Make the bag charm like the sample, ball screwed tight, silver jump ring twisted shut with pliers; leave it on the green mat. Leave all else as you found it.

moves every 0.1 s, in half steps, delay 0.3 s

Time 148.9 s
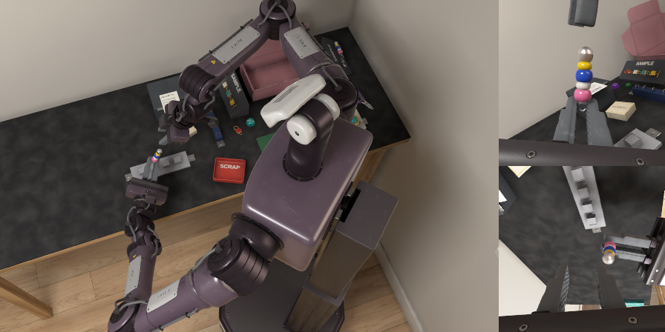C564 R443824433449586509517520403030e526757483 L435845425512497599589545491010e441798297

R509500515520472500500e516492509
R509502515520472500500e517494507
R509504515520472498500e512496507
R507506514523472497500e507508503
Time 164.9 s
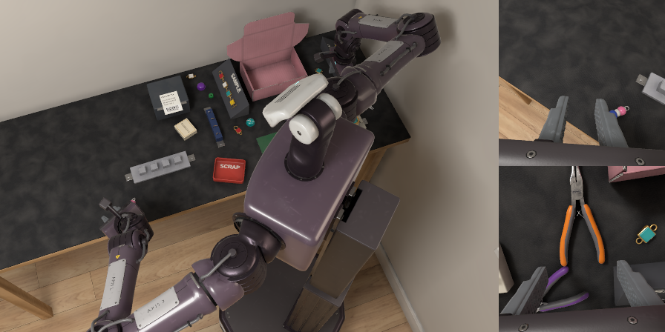C564 R584871514500600500473500596078e612753464 L405850382448571547567500574030e435765279

hold
L500500496
L500502496
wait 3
R501514498
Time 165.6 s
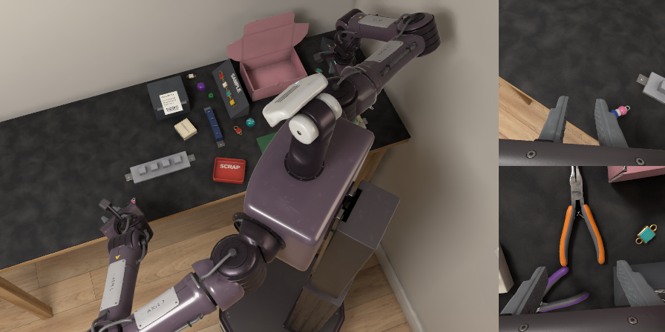C564 R584871514500600500473500596078e612753464 L405850382448571547568501574030e435765278

R501532498e476496525
R499538497e469496530
R499536497e470498529
R501528498e478504521
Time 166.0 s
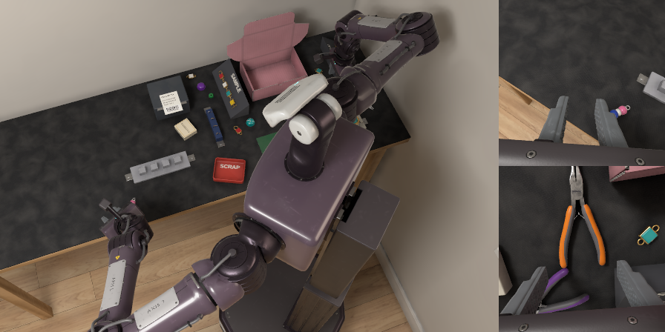C564 R584874514500600500473500596078e610752467 L405850382448571547568501574030e435766278

R502520496
R499510497
hold
hold
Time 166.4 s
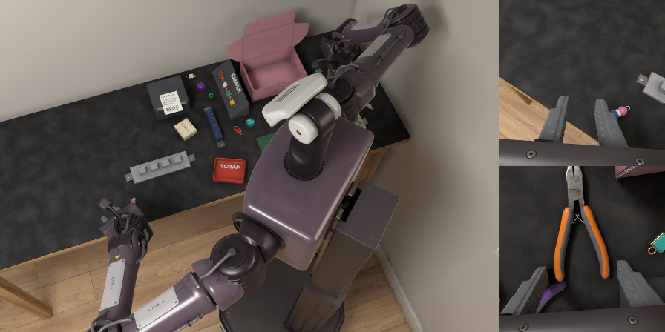C564 R584881514500600500473500596078e606753471 L405850382448571547568501574030e435766278

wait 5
R499498497500500500460
R499498497500500500460
R501498498500500500460
R501498498
R501498498500500500460
